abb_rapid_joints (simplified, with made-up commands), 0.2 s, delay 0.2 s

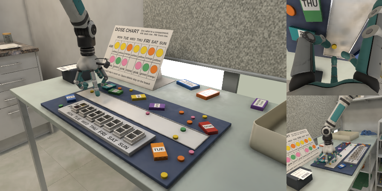R joints -35 66 76 0 38 -111, 565 354 37, -1 0 -100, -83 56 0, 40, tips 0 -28 132, 111 -36 131, 16 23 132, -17 23 132, -113 -37 129. Torso joints 896. Base. Camera 151 -470 383, 61 69 -40, 75 -66 -1
MoveAbsJ [-34.9,66.3,76.4,0.2,37.6,-111.2], v10, fine, tool0;
g_MoveTo 40.1;
Set_thumb [0.0,-28.4,132.1];
Set_index [111.4,-35.9,130.6];
Set_middle [16.4,22.5,132.4];
Set_ring [-16.5,22.5,132.2];
Set_little [-112.5,-36.8,129.4];
Set_torso [895.6];
Set_base [0.0,0.0,0.0];

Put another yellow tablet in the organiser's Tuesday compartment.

MoveAbsJ [-34.8,66.8,76.2,0.2,37.0,-111.3], v10, fine, tool0;
g_MoveTo 39.0;
Set_thumb [0.0,-26.9,132.1];
Set_index [113.6,-36.7,128.4];
Set_middle [15.4,21.1,132.3];
Set_ring [-16.0,22.4,132.3];
Set_little [-112.6,-36.9,129.7];
Set_base [-0.2,-0.2,0.0];
